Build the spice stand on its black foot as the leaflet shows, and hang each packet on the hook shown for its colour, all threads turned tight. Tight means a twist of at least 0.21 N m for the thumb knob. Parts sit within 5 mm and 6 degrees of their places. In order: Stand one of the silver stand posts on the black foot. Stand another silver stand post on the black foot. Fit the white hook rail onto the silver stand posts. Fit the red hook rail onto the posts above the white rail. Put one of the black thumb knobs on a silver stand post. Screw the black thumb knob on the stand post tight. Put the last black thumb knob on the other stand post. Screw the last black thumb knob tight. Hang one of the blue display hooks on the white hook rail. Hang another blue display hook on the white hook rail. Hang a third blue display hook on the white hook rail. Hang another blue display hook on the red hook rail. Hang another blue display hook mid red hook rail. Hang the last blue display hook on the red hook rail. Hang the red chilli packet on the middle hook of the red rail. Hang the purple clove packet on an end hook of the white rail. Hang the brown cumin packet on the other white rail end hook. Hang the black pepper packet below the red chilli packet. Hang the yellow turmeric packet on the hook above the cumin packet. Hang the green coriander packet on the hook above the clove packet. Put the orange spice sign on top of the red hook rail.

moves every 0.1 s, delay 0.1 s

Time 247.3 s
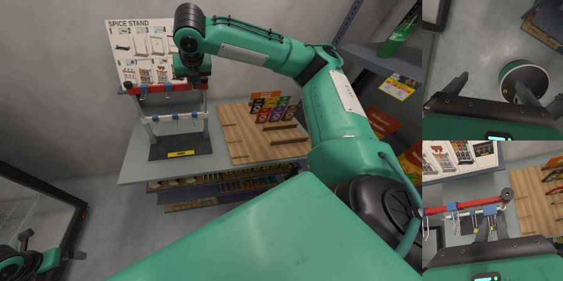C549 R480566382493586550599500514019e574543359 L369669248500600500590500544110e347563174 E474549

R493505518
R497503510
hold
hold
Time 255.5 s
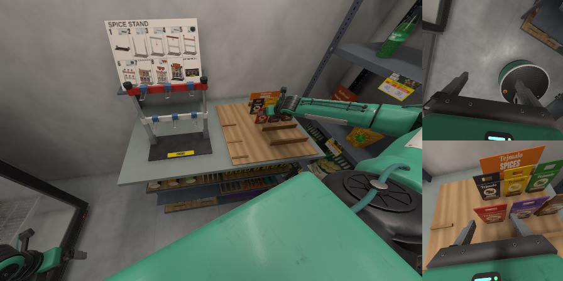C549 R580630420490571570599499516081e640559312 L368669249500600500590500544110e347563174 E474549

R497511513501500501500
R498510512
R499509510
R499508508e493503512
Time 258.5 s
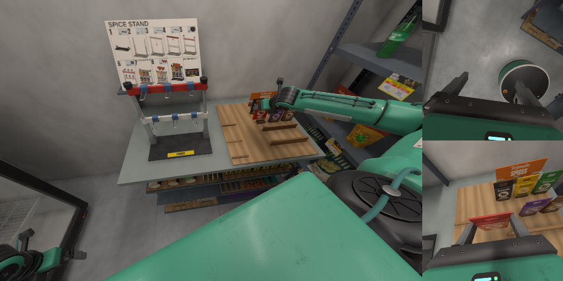C549 R563613408490570571599499515075e640558311 L368669249500600499590500544110e347563174 E474549

R459485464
R458485465
R457485466
R457485468499500500500e482503528
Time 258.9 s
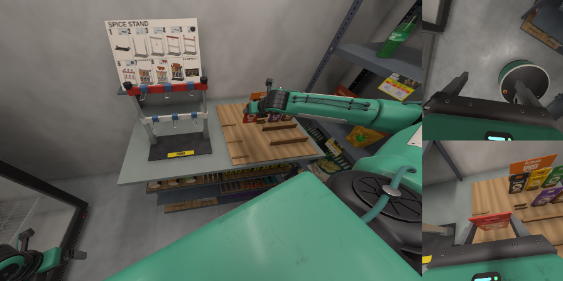C549 R545607394489570571599500515075e636560318 L368669249500600500590500544110e347563174 E474549

R456485470e476501533
R454484472
R453485474
R453484476
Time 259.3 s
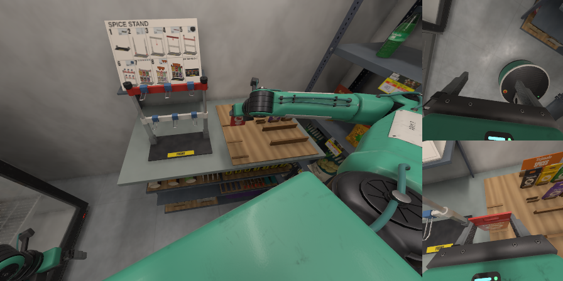C549 R526601382489570570599500515075e625561333 L368669249500600499590500544110e347563174 E474549

R452483478
R451483479
R451484481e443498537
R450483483e440493534 Le499500502
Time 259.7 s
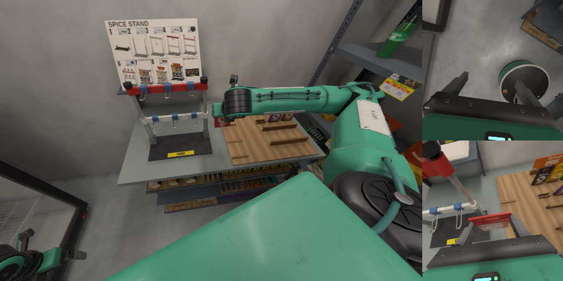C549 R506595373489570570599500515075e603562349 L368670249500600499590500544110e347563174 E474549

R449483484e436492530
R450484484e437494525
R450482485e437488520
R450483485500499500500e440476514
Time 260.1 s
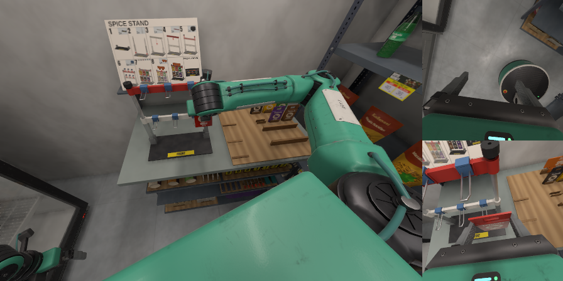C549 R484587367489570570599500515075e577557359 L369669248500600499590500544110e347563174 E474549

R450483484e441460508
R454486488e449454502
R460488496e459467499
R469492503e470486499
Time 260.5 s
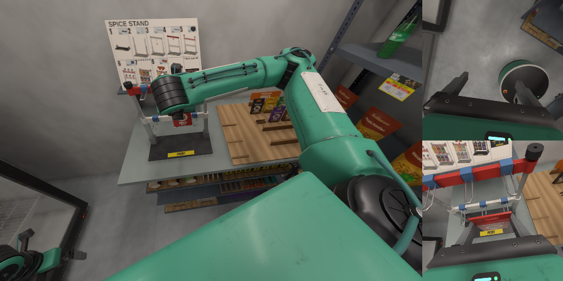C549 R464581363489570570599500515075e556541361 L369669249500600500590500544110e347563174 E474549

R478497507e480498500
R487499507
hold
hold
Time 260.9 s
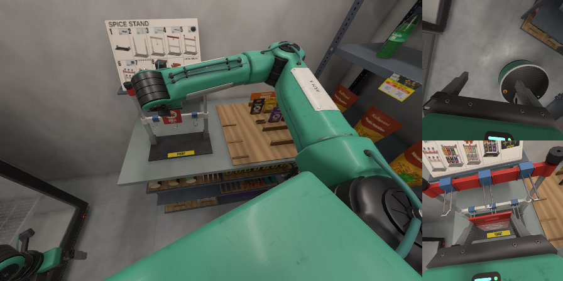C549 R457581365489571570599500515075e550541361 L369669248500600499590500544110e347563174 E474549

R502498499
hold
hold
hold
R503499500
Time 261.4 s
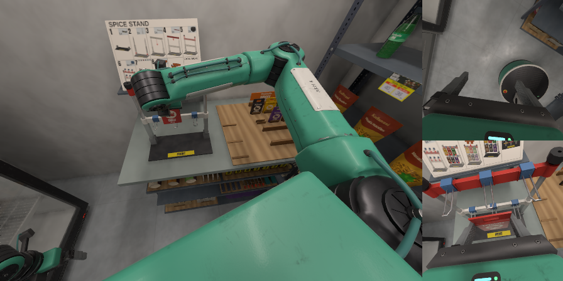C549 R457581365489570570599500516075e550541361 L369669248500600500590500544110e347563174 E474549

hold
hold
R502500499500501500500
hold
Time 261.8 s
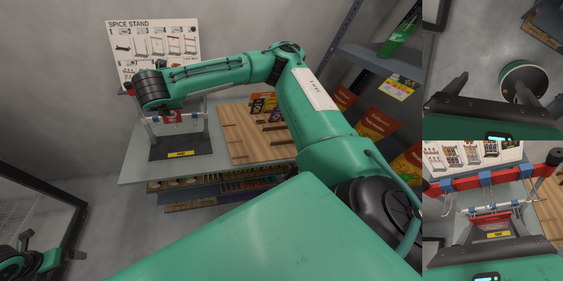C549 R458581365489570570599500516075e551541361 L369669248500600500590500544110e347563174 E474549

R501499500
R499498505
R498499511501501501500
R498500514
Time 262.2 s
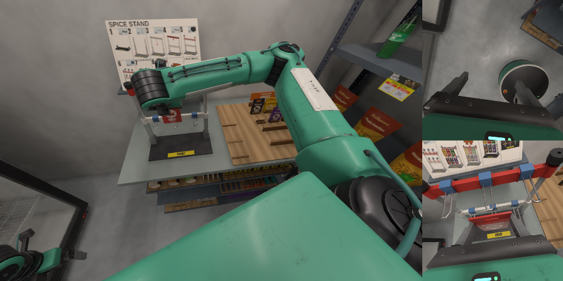C549 R457581367489570570599500515075e550541361 L369669248500600500590500544110e347563174 E474549

R499501514
R499501514500500500500
R499502513
R499501515
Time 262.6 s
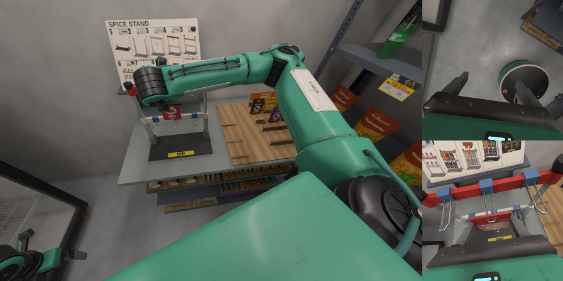C549 R456582373490570571599500514075e551543361 L369669248500600500590500544110e347563174 E474549

R499500516e502499500
R500500513
R501501507
R501501503
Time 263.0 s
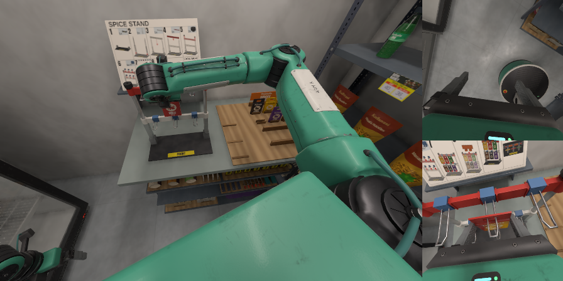C549 R455582379490570571599500514075e552543361 L369669248500600500590500544110e347563174 E474549

hold
hold
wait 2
R502499499500500500508
hold
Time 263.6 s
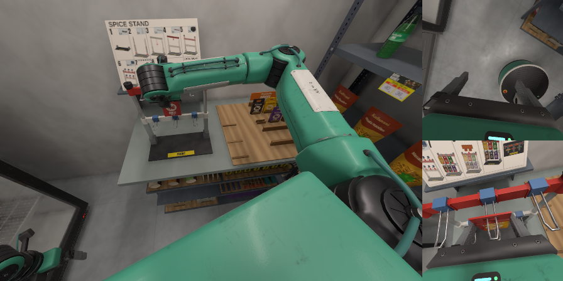C549 R455582379490570571599500514075e552543361 L369669248500600500590500544110e347563174 E474549

hold
hold
R501499498
R502494493
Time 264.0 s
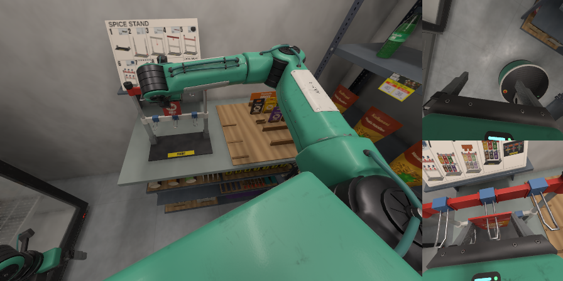C549 R455582379490570571599500514083e552543361 L369669248500600500590500544110e347563174 E474549

R504489486
R508487475
R514491467
R527497470e516497500
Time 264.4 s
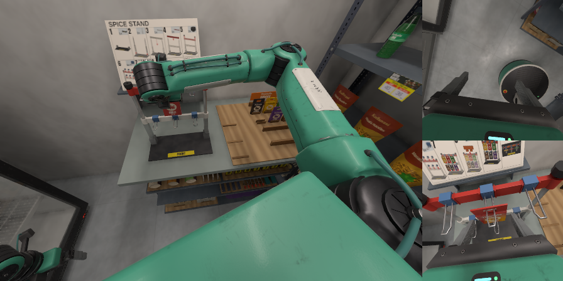C549 R457579372490570571599500514083e552541361 L369669248500600500590500544110e347563174 E474549

R541504480e531499499
R551511496
R554515509
R554516516
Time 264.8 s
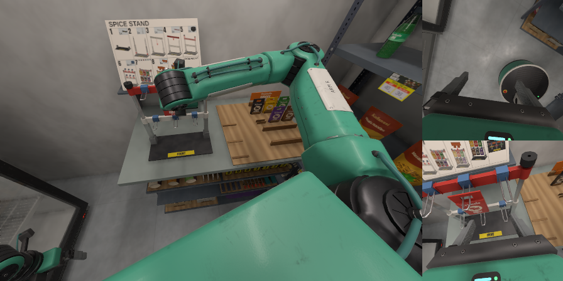C549 R476582367489570571599501514083e569543360 L369669249500600500590500544110e347563174 E474549

R553515517e561512487
R553516517e561510482
R553515517e560511478
R553515517e560512473
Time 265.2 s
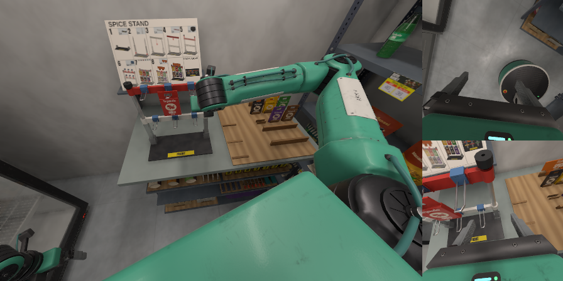C549 R497589375490570571599500514083e595548353 L369669248500600500590500544110e347563174 E474549

R552515518
R551515519
R551514520
R551516520e546509462
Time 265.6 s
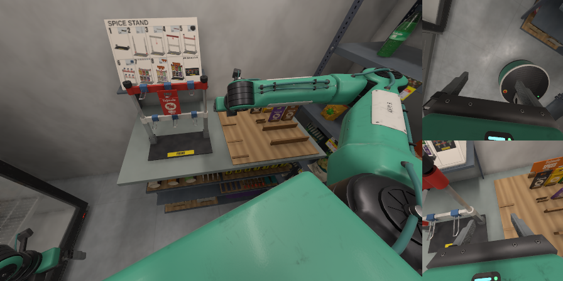C549 R519595383490570571599500514083e617553339 L368668249500600500590500544110e347563174 E474549

R551515520500499500500e541506460
R551515521
R551515521
R550514521
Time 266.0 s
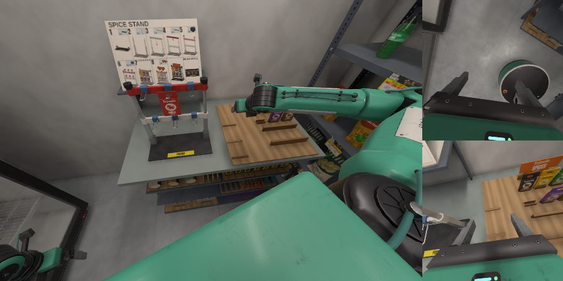C549 R540602392489570570599500515083e633556322 L368669249500600500590500544110e346563174 E474549

R550514521
R550514521
R550514521
R550515521
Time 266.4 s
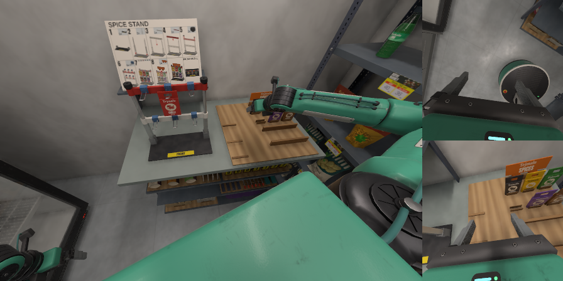C549 R561609402490570570599499515083e642557309 L368669249500600500590500544110e346563174 E474549

R550515522
R550514521
R551514521e505502486
R551514521e503502489
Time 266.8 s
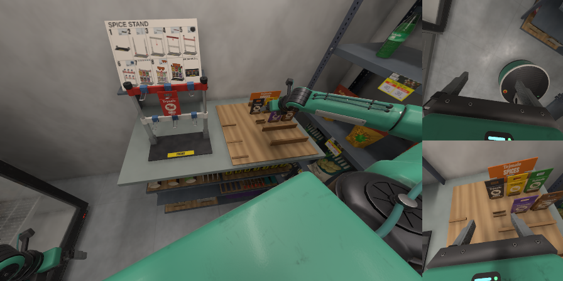C549 R582615411490570570599499515083e645557301 L368669249500600500590500544110e346563174 E474549

R549515521e501501494
R544517521
R538521520
R522521516
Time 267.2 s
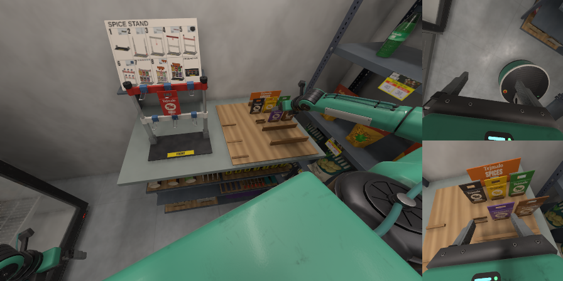C549 R600623420489570570599499516083e645557301 L368669249500600500590500544110e346563174 E474549

R509518510
R501510503
hold
hold
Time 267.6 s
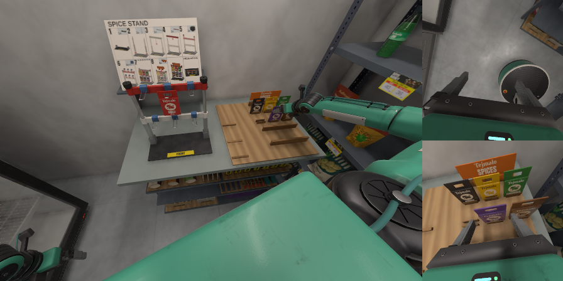C549 R603628423490570570599499515083e644557303 L368669249500600499590500544110e346563174 E474549

hold
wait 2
R499498499
R498498499
hold
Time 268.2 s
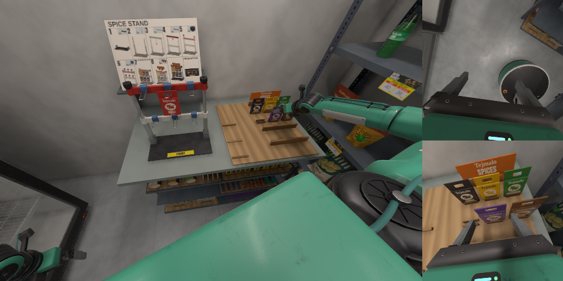C549 R602628423490570570599499515083e644557304 L368669249500600499590500544110e346563174 E474549

hold
hold
R500503503501500500500
R499508508
R498510510
